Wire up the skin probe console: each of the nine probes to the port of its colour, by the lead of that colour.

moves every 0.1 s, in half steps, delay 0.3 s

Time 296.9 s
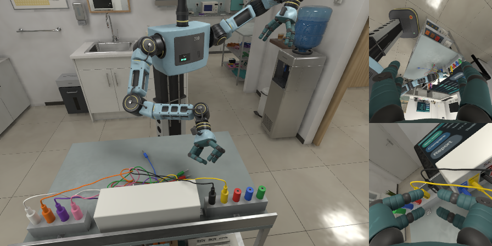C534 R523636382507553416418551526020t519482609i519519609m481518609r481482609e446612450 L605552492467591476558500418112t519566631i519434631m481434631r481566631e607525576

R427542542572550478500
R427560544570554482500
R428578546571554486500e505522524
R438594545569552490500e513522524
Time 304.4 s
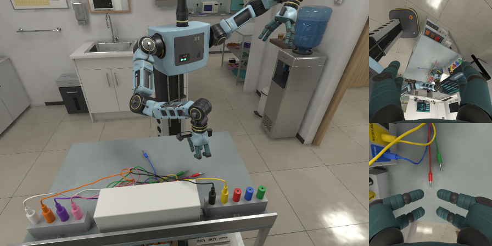C534 R517647405500600499470501595019t519482609i519518609m481518609r481482609e455610448 L605552491467591477558500418112t519566631i519434631m481434631r481566631e607525576

hold
R484502514
R469506526e460504505
R459524536e441504508
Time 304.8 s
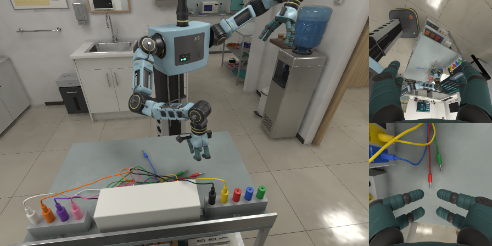C534 R516648405500600499470500595019t519482609i519518609m481518609r481482609e455609448 L605552492467591476558500418112t519566631i519434631m481434631r481566631e607525576

R457546538
R468570529
R484586516
R495594505
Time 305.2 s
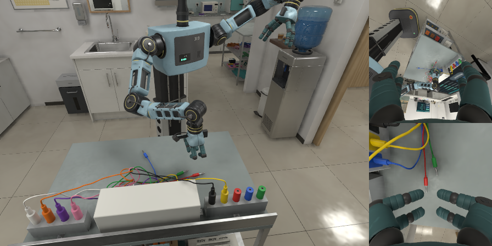C534 R511652409500600499470501595019t519482609i519518609m481518609r481482609e446610449 L605552492467591476558500418112t519566631i519434631m481434631r481566631e607525576

R498594502
R498580502
R498562498
R500536486
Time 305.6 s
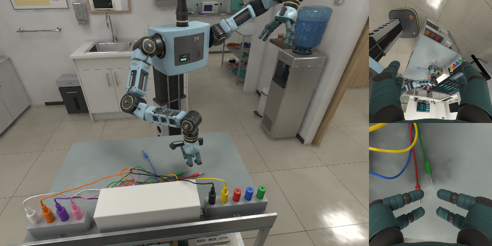C534 R509667411500600500470500595019t519482609i519518609m481518609r481482609e445613452 L605552491467591477558500418112t519566631i519434631m481434631r481566631e607525576

R502516471
R506504459
R506502455
R505514465
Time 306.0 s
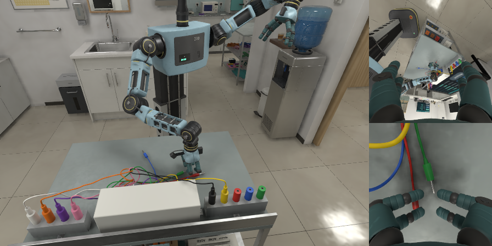C534 R509676409500600500470500595019t519482609i519518609m481518609r481482609e447614453 L605552492467591476558500418112t519566631i519434631m481434631r481566631e607525576

R501524480
R501528492
R498524498
R498516500
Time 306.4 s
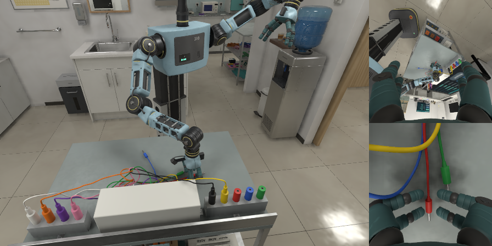C534 R510678402500600500470500595019t519482609i519518609m481518609r481482609e452613451 L605552491467591477558500418112t519566631i519434631m481434631r481566631e607525576

hold
hold
hold
Rt500504501i500496501m500496501r500504501
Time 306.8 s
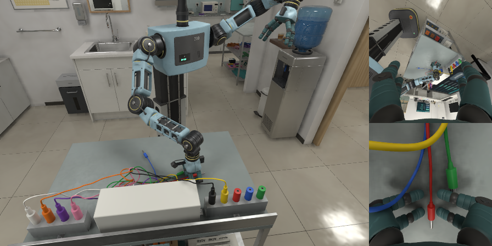C534 R511680402500600500470500595019t519482609i519518609m481518609r481482609e453613451 L605552492467591476558500418112t519566631i519434631m481434631r481566631e607525576

hold
Rt500505501i500496501m500496501r500504501
Rt500505500i500495500m500495500r500505500
Rt500505500i500495500m500498500r500505500
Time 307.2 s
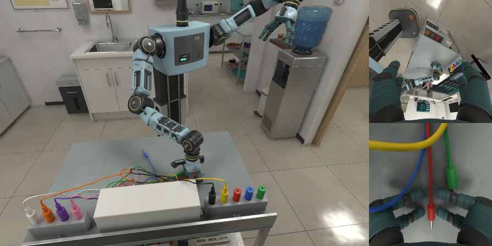C534 R511680402500600499470501595016t519484609i519516609m481516609r481484609e453613451 L605552492467591476558500418112t519566631i519434631m481434631r481566631e607525576

Rt500505500i500495500m500501500r500499500
Rt500505500i500495500
Rt500505500i500495500
Rt500505501
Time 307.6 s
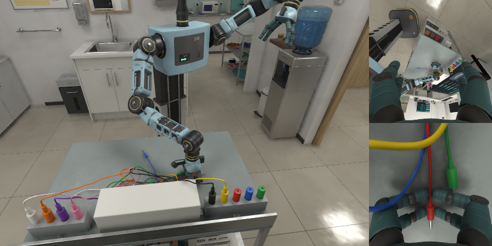C534 R511680402500600499470501595004t519490609i519511609m481513609r481487609e453613451 L605552492467591476558500418112t519566631i519434631m481434631r481566631e607525576

Rt500503498i500495497m500495497r500506497
Rt500510491i500484487m500484488r500517488
Rt500515484i500477475m500476477r500524477
Rt500516483i500476473m500476475r500523475
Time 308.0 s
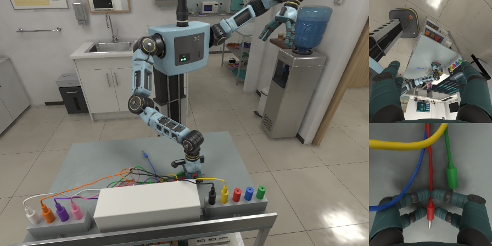C534 R511680402500600499470501595000t519494610i519509610m481514609r481486609e453613451 L605552492467591476558500418112t519566631i519434631m481434631r481566631e607525576

Rt500514486i500478475m500477477r500522477
R498500502
R503490504i500479476
R507478505
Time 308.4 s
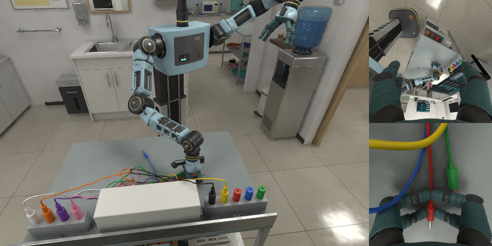C534 R511681402500600499470501595000t519496606i519505607m481511607r481489607e453613451 L605552492467591476558500418112t519566631i519434631m481434631r481566631e607525576

R515458506
R521444509
R523440509
R519448509
R511466507
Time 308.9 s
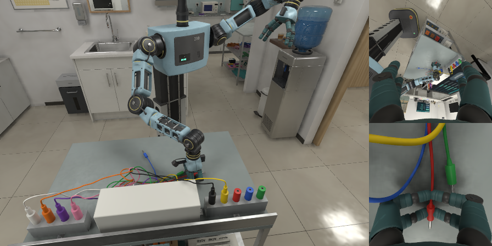C534 R512677403500600499470501595000t518496606i519505607m481511607r481489607e453612450 L605552491467591477558500418112t519566631i519434631m481434631r481566631e607525576

hold
hold
hold
hold
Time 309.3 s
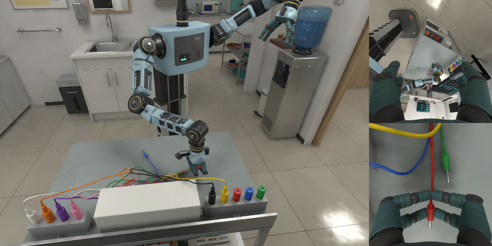C534 R516669404500600499470501595000t518496606i519505607m481511607r481489607e453611449 L605552492467591476558500418112t519566631i519434631m481434631r481566631e607525576

R500480502496496499500
R500462502488492500500
R502446500470482502500
R504442497450474507500
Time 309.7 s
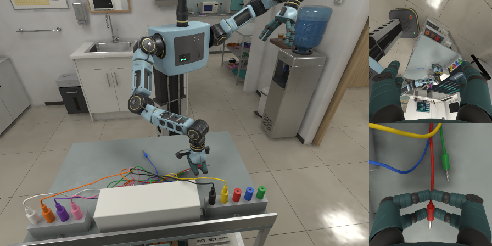C534 R516669404500600499470501595000t518496607i519505607m481511607r481489607e453611449 L605552491467591477558500418112t519566631i519434631m481434631r481566631e607525576

R509436493435466511500e470496502
R516434488428460516500
R524428481424458519500
R528424472424456523500
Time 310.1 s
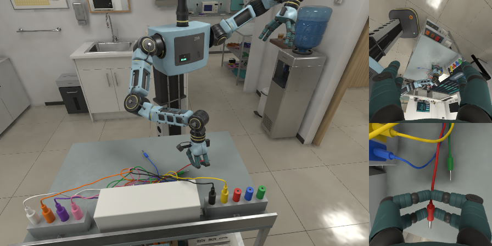C534 R516660403499598480459518590000t518496607i519505607m481511607r481489607e449611449 L605552491467591477558500418112t519566631i519434631m481434631r481566631e607525576

R538420465425456526500
R544418456427456530500
R553414446428458536500
R560410437431460540500
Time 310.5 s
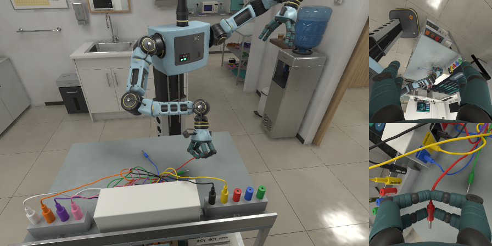C534 R520647398499580440436546562000t518496606i519505607m481511607r481489607e446609448 L605552492467591476558500418112t519566631i519434631m481434631r481566631e607525576

R571410428434462545500
R580414418436464549500
R586424409437470553500
R588436405439476557500
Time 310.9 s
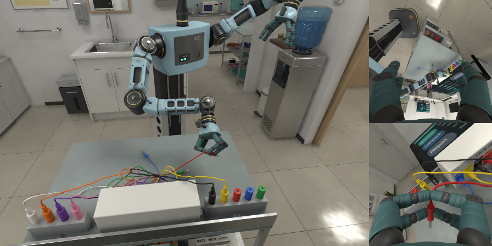C534 R531630386504545411413545519000t519496606i519505607m481511607r481489607e453603442 L605552492467591477558500418112t519566631i519434631m481434631r481566631e607525576

R577458411445484554500
R562482421452492549500
R536506440468496535500
R518518457482498519500
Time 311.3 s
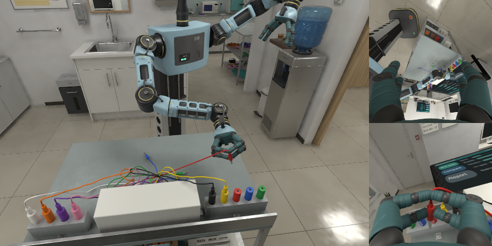C534 R545620372508517402402521495000t519496606i519505607m481511607r481489607e463599440 L605552491467591476558500418112t519566631i519434631m481434631r481566631e607525576

R503518475
hold
hold
R496500501502500500500
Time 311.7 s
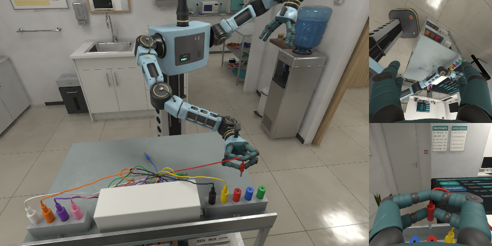C534 R552620361509500400400500491000t519496606i519505607m481511607r481489607e478596443 L605552492467591476558500418112t519566631i519434631m481434631r481566631e607525576

hold
R498500502
hold
hold
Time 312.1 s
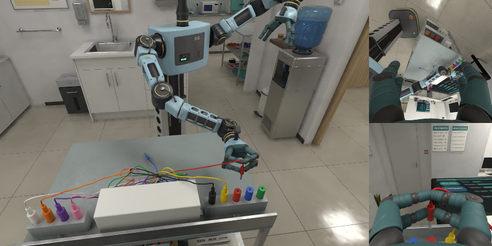C534 R551621361509500400400500491000t519496606i519505607m481511607r481489607e478596443 L605552492467591476558500418112t519566631i519434631m481434631r481566631e607525576

R496508503e504512501 L496510501e499512494
R496524501e504530501 L496526501e499528494
R498542500e504546501 L498544502e499544496
R498550500e504552501 L498550502e499552496
R498546502e504548501 L498546502e499548496
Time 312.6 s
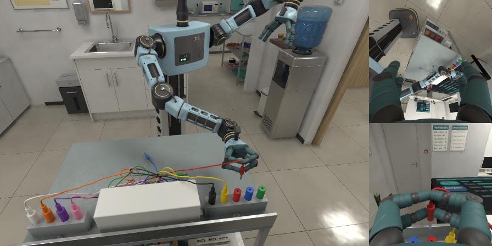C534 R551622361509500400400500491000t519496606i519505607m481511607r481489607e479597443 L605553492467591476558500418112t519566631i519434631m481434631r481566631e607525576

R498530502e504532501 L498530500e499532496
L496512503
hold
hold
